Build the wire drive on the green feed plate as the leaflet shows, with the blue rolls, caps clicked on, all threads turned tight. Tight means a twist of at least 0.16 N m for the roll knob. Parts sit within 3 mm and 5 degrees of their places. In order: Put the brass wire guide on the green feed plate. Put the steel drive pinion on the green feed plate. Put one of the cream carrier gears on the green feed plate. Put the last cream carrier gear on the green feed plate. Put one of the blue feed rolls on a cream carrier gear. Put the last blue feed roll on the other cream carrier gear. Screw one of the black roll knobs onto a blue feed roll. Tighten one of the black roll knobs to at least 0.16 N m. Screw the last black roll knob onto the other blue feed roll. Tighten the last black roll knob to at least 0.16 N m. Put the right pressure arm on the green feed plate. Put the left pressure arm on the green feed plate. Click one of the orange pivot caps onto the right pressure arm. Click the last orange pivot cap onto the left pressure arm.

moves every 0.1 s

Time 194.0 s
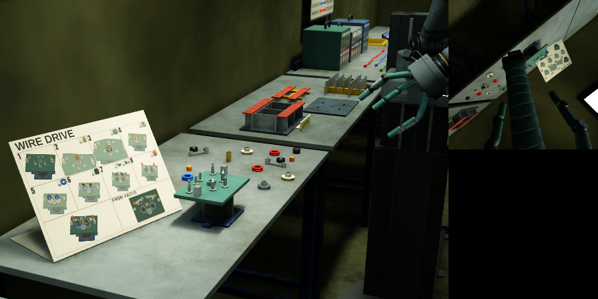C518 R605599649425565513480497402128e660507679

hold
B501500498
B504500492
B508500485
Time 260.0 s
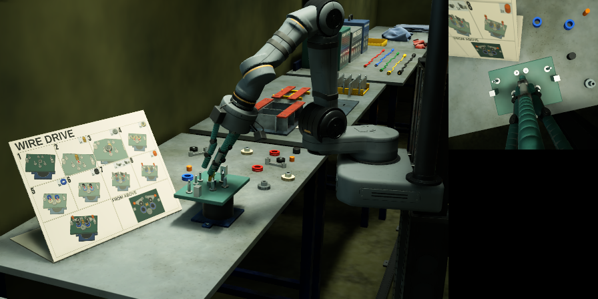C518 R497635647460591514492481598019e569537663

R502504502
R501503501
R500503502
hold
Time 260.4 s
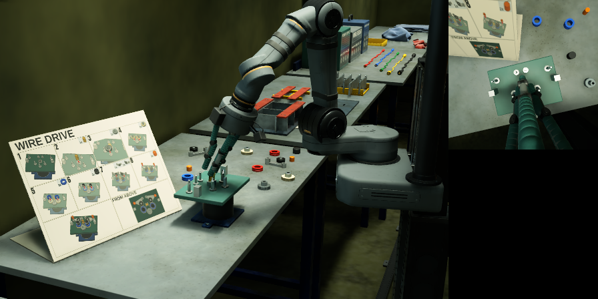C518 R497636646461591515492481598020e568537662

R501501502500500500500
R500502502
R500503501
R500503501500500500500
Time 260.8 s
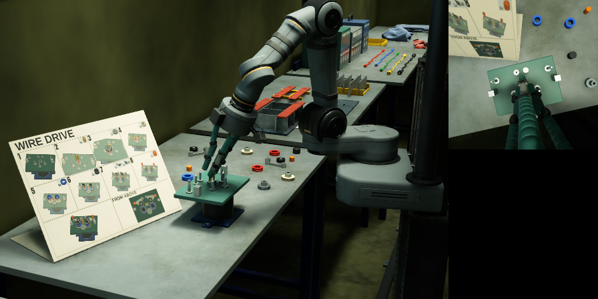C518 R497636646461591514492481598019e568537662

hold
R500502500499500500500
hold
R500502500
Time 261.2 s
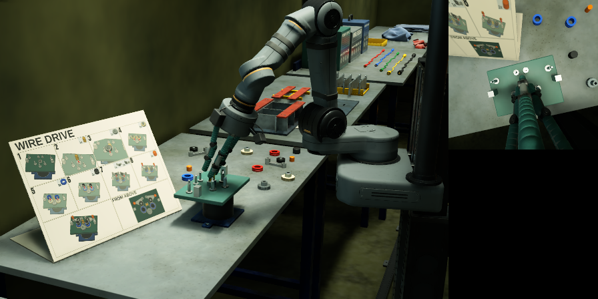C518 R497637647461591513493482598019e568537662

R500502500
R500503500500501500500
hold
R499503499
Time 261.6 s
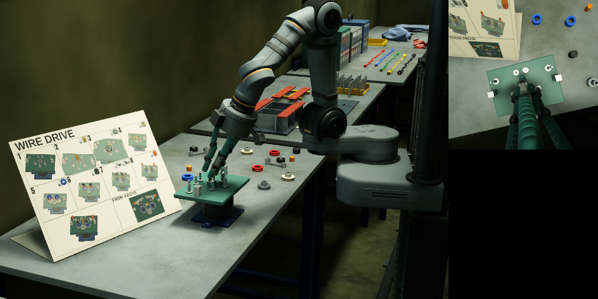C518 R497637647461591514493482598019e568537662

hold
R500503499
hold
R500503500
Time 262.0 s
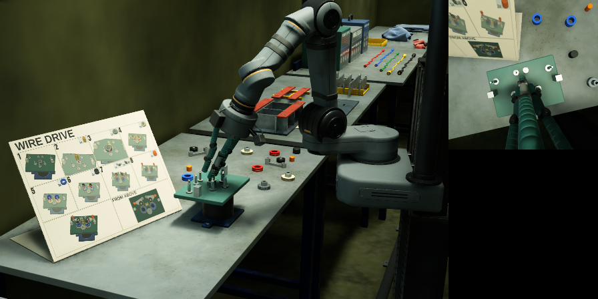C518 R496637647461591514493482598019e567537662

R500503500500500499500
R500500500500500500500
hold
hold
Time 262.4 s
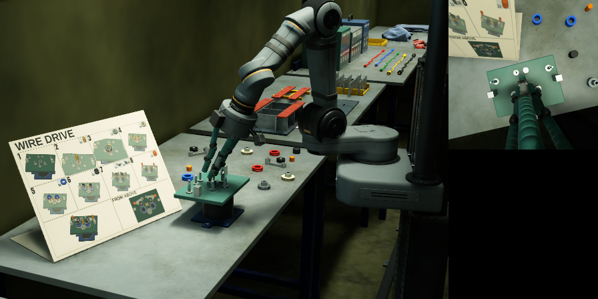C518 R496638647461591514493482598019e567537662

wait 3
R500501500
hold
hold
R500501500500500500510
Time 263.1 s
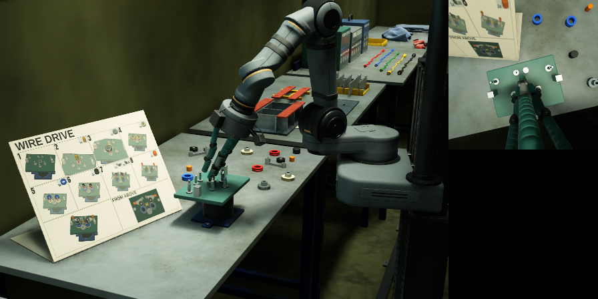C518 R496638647461591514493482598020e567537662

R500501500500500500508
hold
hold
R500495500500500500512
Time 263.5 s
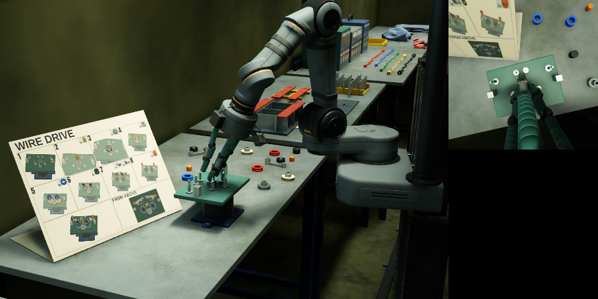C518 R496638647461591514493482598028e567537662

R500486500
R502476503497501500500
R506468510491502499500
R512470518488504499500
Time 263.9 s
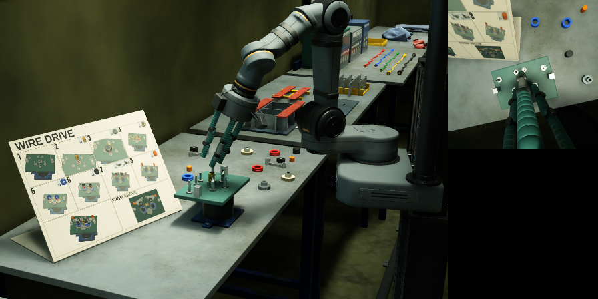C518 R498628648461592509495488599040e574537668

R518481525489505499500
R521491527491506499500e527504535
R519498525493507499500e516503543
R516503523496507500500e507501543
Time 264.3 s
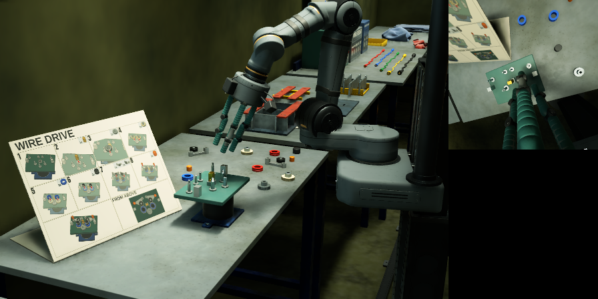C518 R507623660462592499504503600040e585538684

R515505521497506500500e506499537
R516505519497506500500e507499532
R519508523497508500500e510500530
R525513531497511499500e514500530
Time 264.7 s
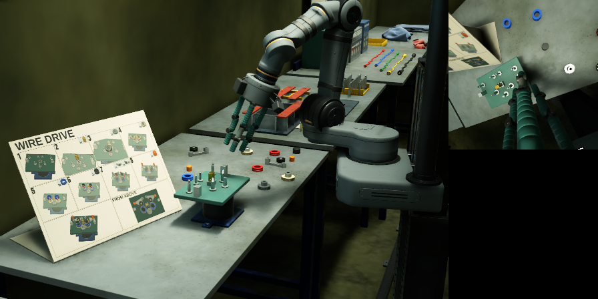C518 R513625668461592500514506599040e589538699

R528517536497513495500e513499523
R527519535498514490500e505497512
R524521532498513487500e497496503
R522523530498512486500e492497500
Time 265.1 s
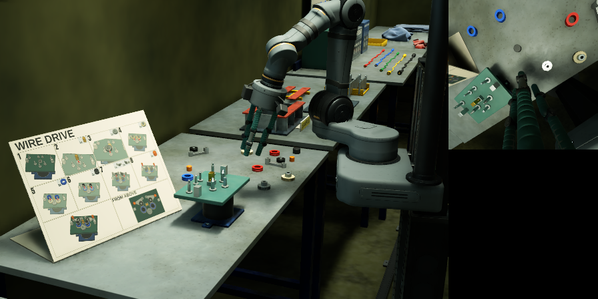C518 R525635685475597504536506593040e592537706

R522524529498510485500e487499500
R522527529497509484500
R519529526497507486500
R515530520497505490500
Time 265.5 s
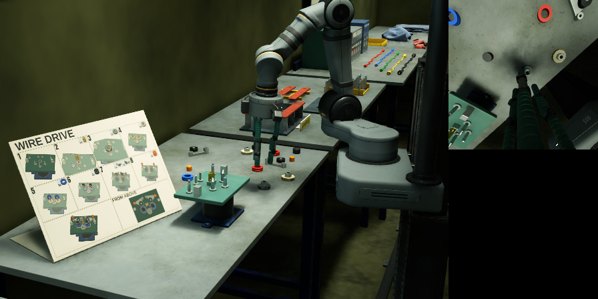C518 R534647696496600501547501588040e584538705

R510526513498502494500
R505521507
R502516502
R500510500
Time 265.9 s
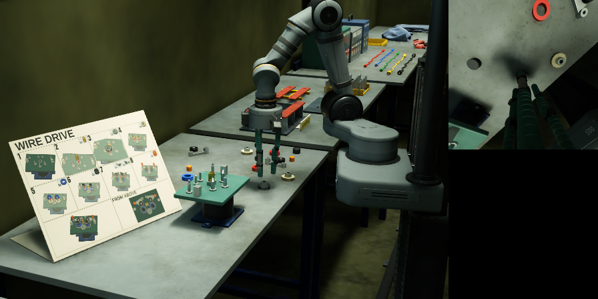C518 R536655699500600500548500588040e577539706

R500504499500500500500
hold
R500500500
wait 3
R500505499500503500496
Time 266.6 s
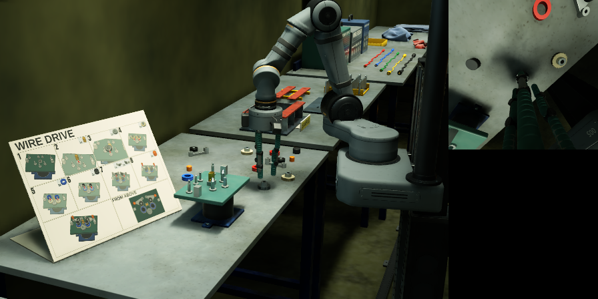C518 R536656699500600500548500588040e576539705

R500511498500504500493
R500514498500503500500e490505499
R500513499500501500492e493508501
R500510500
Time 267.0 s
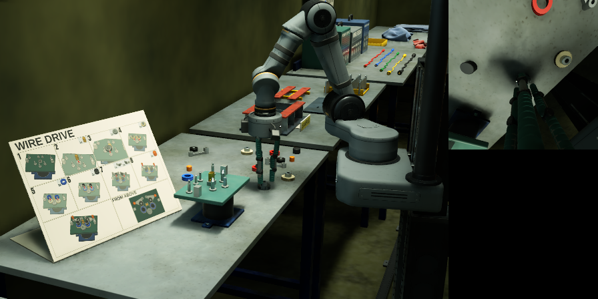C518 R536661698500600500552500585029e572542705

R501508500
hold
R500501500
hold
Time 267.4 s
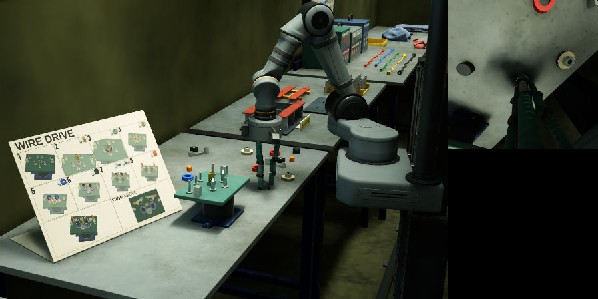C518 R536664698500600500552500585028e571543705

hold
R499500500500500500483
hold
R500500500
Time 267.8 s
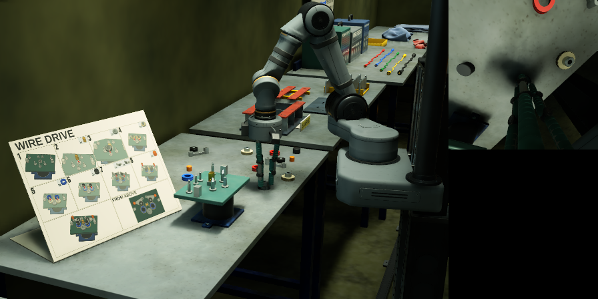C518 R536663698500600500552500585024e571543705

hold
hold
hold
hold
hold
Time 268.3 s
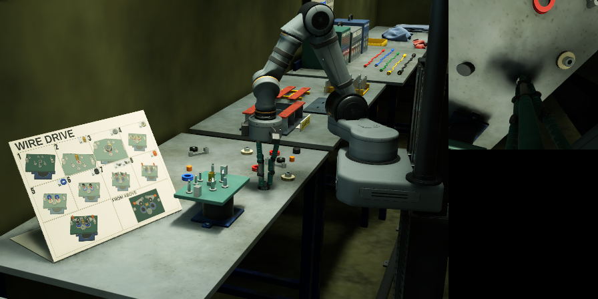C518 R536663698500600500552500585019e571543705

R500490499501501502500
R499480497501501504500
R495470488502503507500
R490464479502506509500
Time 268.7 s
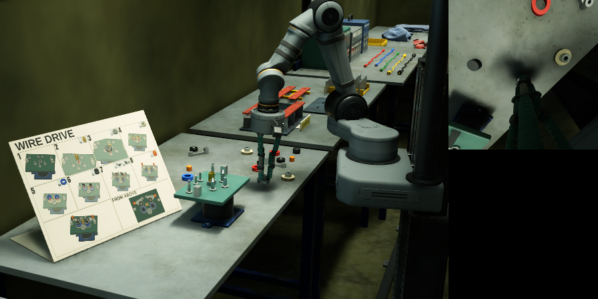C518 R535656696494600501554502584019e579539705

R485463470501509511500
R481465464499510512500
R479468460496511512500
R478472458494512510500
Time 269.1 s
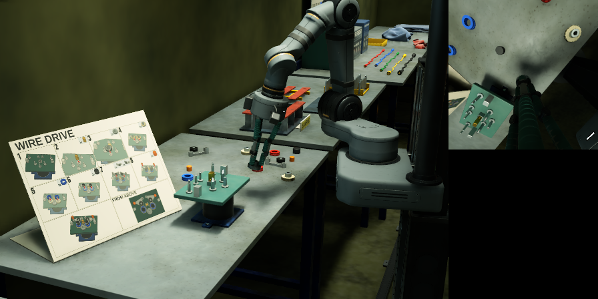C518 R528640681477597503565513575019e588537705

R477475457493512508500
R476477456493511504500
R476479456494511497500
R476483458495510491500
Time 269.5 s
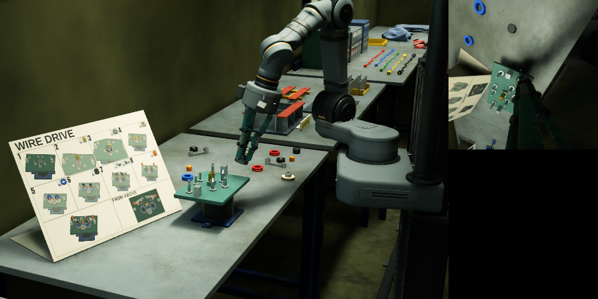C518 R518630663473596498576522561019e580537699

R476488459498508487500
R477492463500506485500
R480499468502504486500
R484506474502503489500
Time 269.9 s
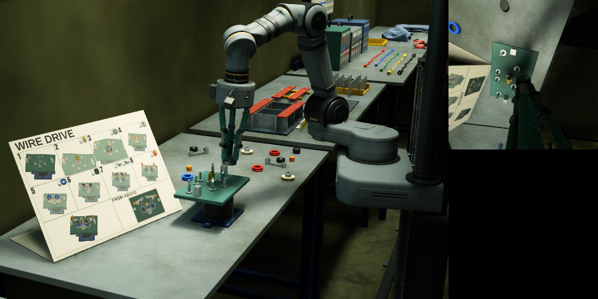C518 R509626646495600499585505553019e559542682

R491513484501501494500
R496516493
R499512499500500501500
R500507501
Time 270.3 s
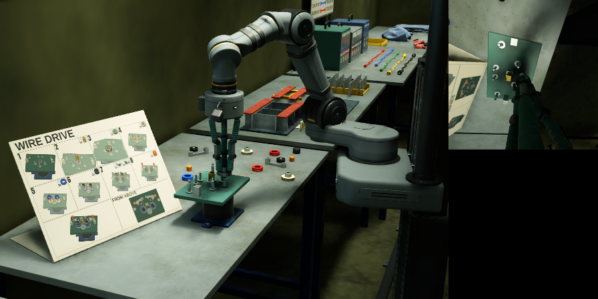C518 R506632642500600500585500552019e552545676

hold
hold
hold
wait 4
R501501500
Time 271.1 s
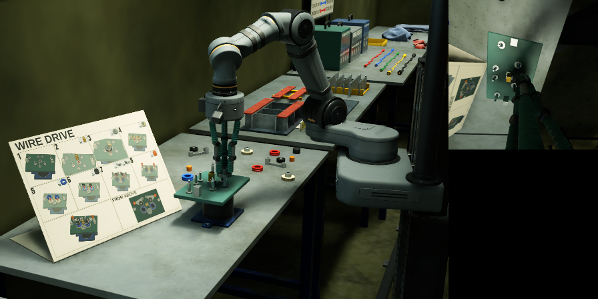C518 R506633642500600500585500552019e552545676

R501503499500501500500
R501504499
R500505500
R500505501499500500500
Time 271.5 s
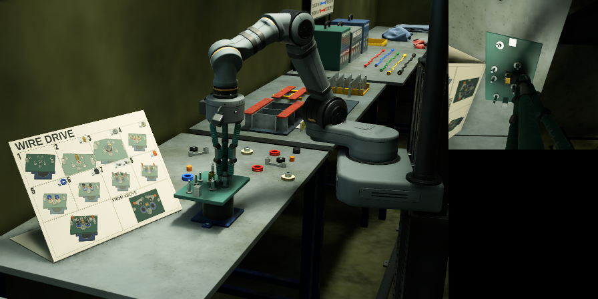C518 R506635642500600500586500551019e552545676

R500505500
R500505500
R500505500
R500505500
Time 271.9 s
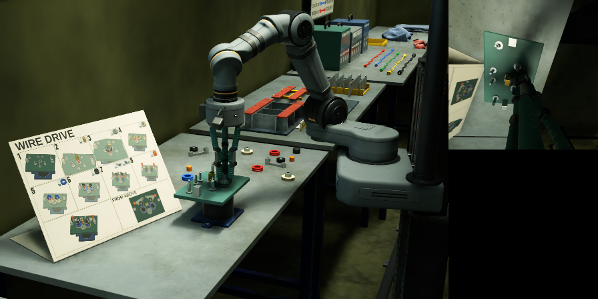C518 R506637642500600500586500551019e552546676

R500505500
R500505499
R500504499
R500504500
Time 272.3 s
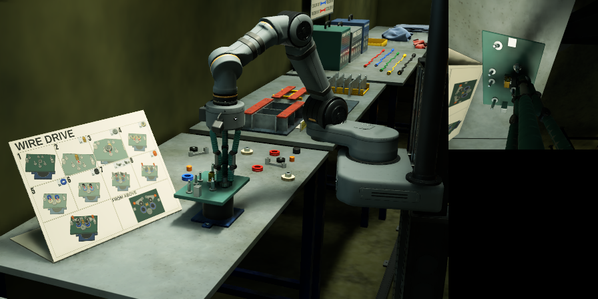C518 R506639642500600500586500551019e551546675

R500505500
R500504500
hold
hold
R500503500500500500510
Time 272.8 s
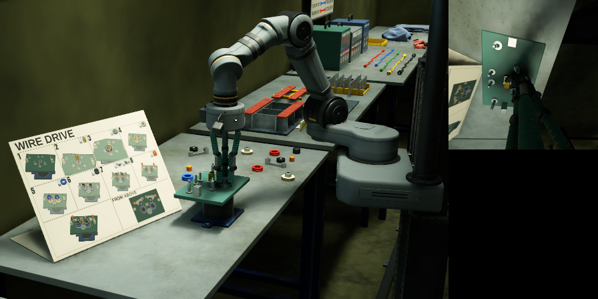C518 R506640642500600499586500551019e551546675

R500500500500500500522
R500490500
R500478501500500502500
R502467507499499507500
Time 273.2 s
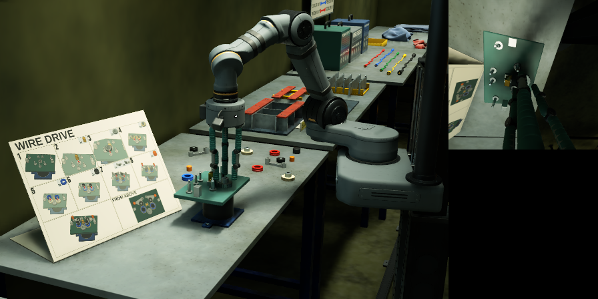C518 R506636642499600500586501551041e553545676

R504459516498497512500
R506462531499496513500
R507470543501495513500
R508481550503495512500
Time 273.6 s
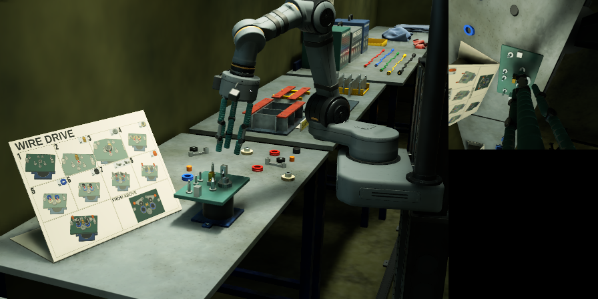C518 R508620654480598497581518556041e570538691

R509489553504494511500
R509495555506494509500
R509499556507494507500
R509502556508494505500
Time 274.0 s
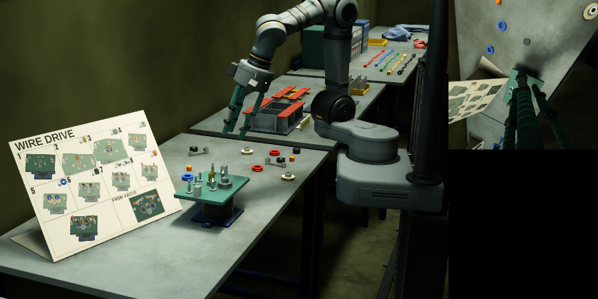C518 R512617678465594502572525564041e588537705

R508505556510493503500
R508507555510493501500
R508509555510494500500
R508510555510494498500
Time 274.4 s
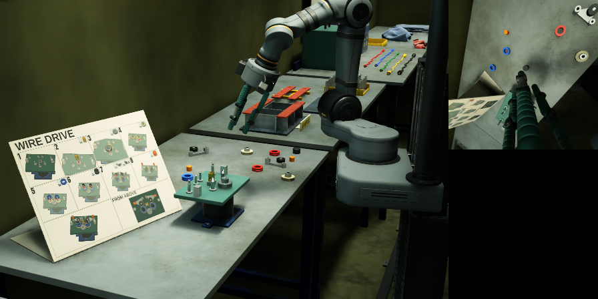C518 R515620699462592510565519574041e599537709

R508511555510493496500e504499506
R507512555509493495500
R508513554508494494500
R506515553506494493500
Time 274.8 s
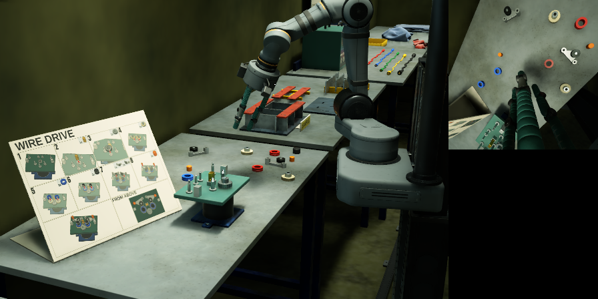C518 R519625726466592519557504582041e599537712

R506516553505494492500
R507516554505494492500
R507517553504494493500
R506518552503495493500
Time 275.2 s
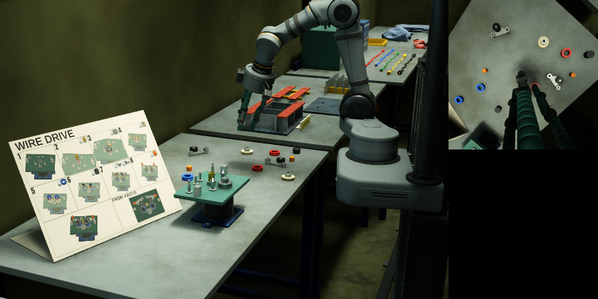C518 R522633749475594522548492587041e592539717

R506520552502495494500
R506521551501496494500
R506522550500496495500
R505524547499497496500
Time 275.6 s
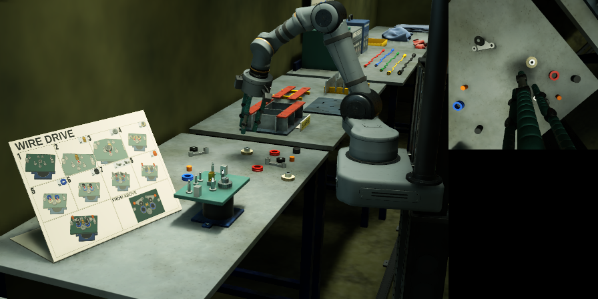C518 R525642771483596521541488590041e583544729

R504525541498499497500
R502525528
R500523516
R500517506
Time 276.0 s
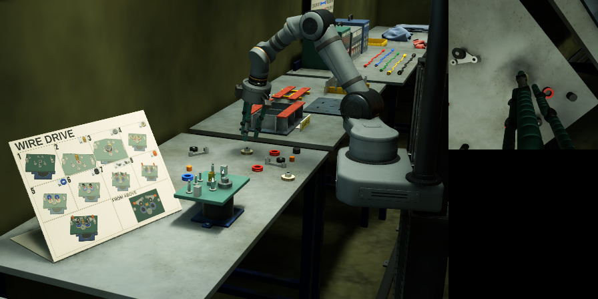C518 R526653784486597518539488591041e577551739

R500511501
hold
hold
R499500499
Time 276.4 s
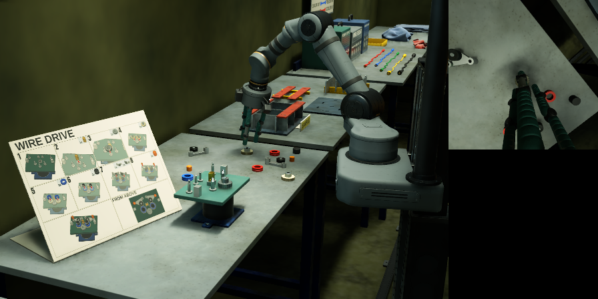C518 R526655785485597519540488591041e576552740

hold
hold
R500500500
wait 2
R500506499500499500496
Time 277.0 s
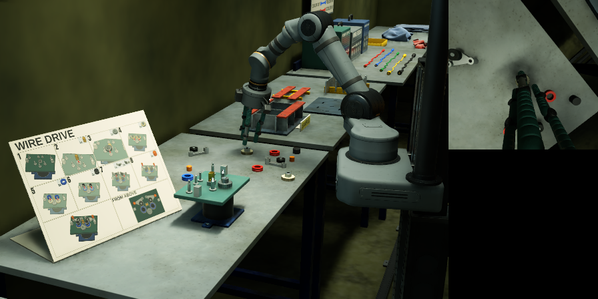C518 R526656785485597519540488591041e576552740

R499511498500499500492
R499514498
R499514499500500500494
R500511500
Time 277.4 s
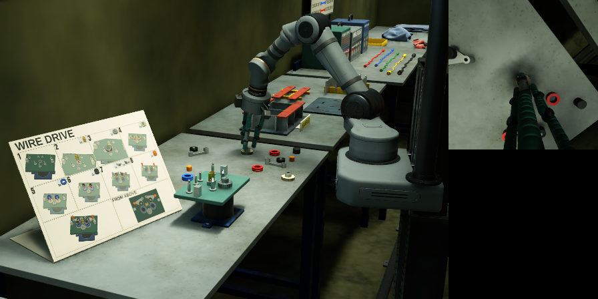C518 R526661784485597519539488591030e574554741

R500508500
hold
hold
hold
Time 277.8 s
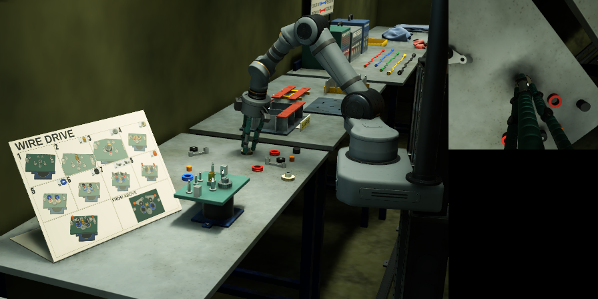C518 R526663784485597519539488591029e574555742

R501500500500500500483
hold
R500500500
hold
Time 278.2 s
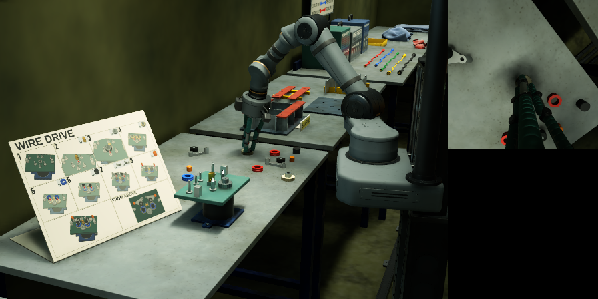C518 R526663784485597519539488591022e574555742

hold
hold
hold
hold
R500490498501499501500
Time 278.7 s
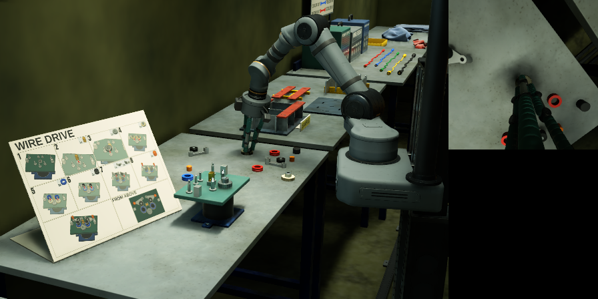C518 R526663784485597519539488591022e574555742

R499481494502498502500
R497474480503497502500e516485480
R494473466504494502500
R492475457504492503500
